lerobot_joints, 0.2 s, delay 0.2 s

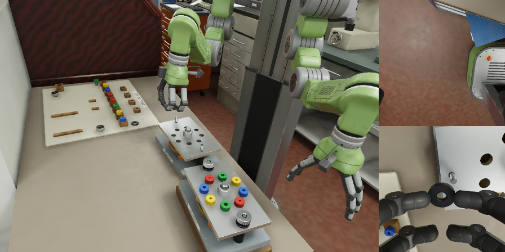R joints -30 -6 60 70 98 165 57, 473 -1 118, 13 -4 -99, 27 96 -1, 20, tips 19 -18 131, 18 18 131, -18 12 128, -18 -12 128. L joints 44 -21 73 63 115 153 161, 358 468 72, 0 0 -100, 0 -100 0, 126, tips 18 74 147, 18 -74 147, -18 -74 147, -18 74 147. Torso joints 756. Base. Camera 914 590 520, -57 -63 -53, -77 64 7
{"right_j1.pos": -29.9, "right_j2.pos": -6.1, "right_j3.pos": 60.4, "right_j4.pos": 69.7, "right_j5.pos": 97.8, "right_j6.pos": 165.1, "right_j7.pos": 56.7, "right_grip.pos": 16, "right_thumb_x.pos": 18.7, "right_thumb_y.pos": -17.8, "right_thumb_z.pos": 131.0, "right_index_x.pos": 18.4, "right_index_y.pos": 18.5, "right_index_z.pos": 130.6, "right_middle_x.pos": -18.4, "right_middle_y.pos": 11.7, "right_middle_z.pos": 128.2, "right_ring_x.pos": -18.4, "right_ring_y.pos": -11.8, "right_ring_z.pos": 128.4, "left_j1.pos": 44.2, "left_j2.pos": -21.2, "left_j3.pos": 72.8, "left_j4.pos": 63.1, "left_j5.pos": 115.4, "left_j6.pos": 153.3, "left_j7.pos": 161.2, "left_grip.pos": 100, "left_thumb_x.pos": 18.4, "left_thumb_y.pos": 74.0, "left_thumb_z.pos": 146.6, "left_index_x.pos": 18.4, "left_index_y.pos": -74.1, "left_index_z.pos": 146.5, "left_middle_x.pos": -18.4, "left_middle_y.pos": -74.1, "left_middle_z.pos": 146.5, "left_ring_x.pos": -18.4, "left_ring_y.pos": 74.1, "left_ring_z.pos": 146.5, "t1.pos": 756.4, "forward.pos": 0.0, "left.pos": 0.0, "turn_left.pos": 0.0}

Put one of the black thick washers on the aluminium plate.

{"right_j1.pos": -31.3, "right_j2.pos": -2.0, "right_j3.pos": 52.8, "right_j4.pos": 72.8, "right_j5.pos": 100.3, "right_j6.pos": 162.8, "right_j7.pos": 60.4, "right_grip.pos": 5, "right_thumb_x.pos": 18.7, "right_thumb_y.pos": -14.8, "right_thumb_z.pos": 129.0, "right_index_x.pos": 18.4, "right_index_y.pos": 13.5, "right_index_z.pos": 128.6, "right_middle_x.pos": -18.4, "right_middle_y.pos": 13.7, "right_middle_z.pos": 129.2, "right_ring_x.pos": -18.4, "right_ring_y.pos": -13.8, "right_ring_z.pos": 129.4, "left_j1.pos": 44.2, "left_j2.pos": -21.2, "left_j3.pos": 72.9, "left_j4.pos": 63.1, "left_j5.pos": 115.4, "left_j6.pos": 153.3, "left_j7.pos": 161.2, "left_grip.pos": 100, "left_thumb_x.pos": 18.4, "left_thumb_y.pos": 74.0, "left_thumb_z.pos": 146.6, "left_index_x.pos": 18.4, "left_index_y.pos": -74.1, "left_index_z.pos": 146.5, "left_middle_x.pos": -18.4, "left_middle_y.pos": -74.1, "left_middle_z.pos": 146.5, "left_ring_x.pos": -18.4, "left_ring_y.pos": 74.1, "left_ring_z.pos": 146.5, "t1.pos": 756.5, "forward.pos": 0.0, "left.pos": 0.0, "turn_left.pos": 0.0}
